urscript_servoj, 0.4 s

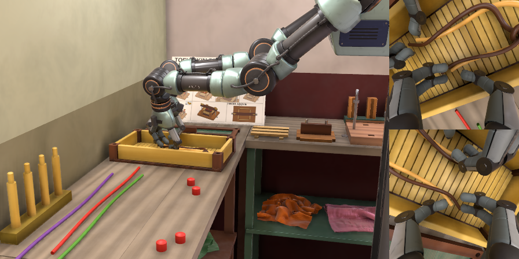R joints 47 -10 37 11 -81 -23, 636 -60 843, 2 31 -95, 88 45 17, 21, tips 0 -20 130, 12 18 131, -12 19 131. L joints 40 -15 47 6 -86 -26, 600 24 842, -2 -30 -95, -82 56 -16, 21, tips 0 20 129, 12 -18 131, -12 -18 130. Torso joints 774. Base. Camera 185 1385 1278, 23 -94 -26, -97 -23 0
servoj([0.8188, -0.1786, 0.6411, 0.1907, -1.4058, -0.3963]) # right
rq_move(212) # right
set_thumb([0.000, -0.020, 0.130]) # right
set_index([0.012, 0.018, 0.131]) # right
set_middle([-0.012, 0.019, 0.131]) # right
servoj([0.7030, -0.2589, 0.8179, 0.1112, -1.5073, -0.4576]) # left
rq_move(213) # left
set_thumb([0.000, 0.020, 0.129]) # left
set_index([0.012, -0.018, 0.131]) # left
set_middle([-0.012, -0.018, 0.130]) # left
set_torso([0.774])
set_base([0.000, 0.000, 0.0000])

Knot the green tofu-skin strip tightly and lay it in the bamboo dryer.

servoj([0.6950, -0.2240, 1.0044, 0.0016, -1.6542, -0.1481]) # right
rq_move(208) # right
set_index([0.012, 0.020, 0.131]) # right
servoj([0.7453, -0.2837, 0.8880, -0.0022, -1.6797, -0.7991]) # left
rq_move(207) # left
set_index([0.012, -0.019, 0.131]) # left
set_middle([-0.012, -0.020, 0.131]) # left
set_base([0.000, 0.000, -0.0002])
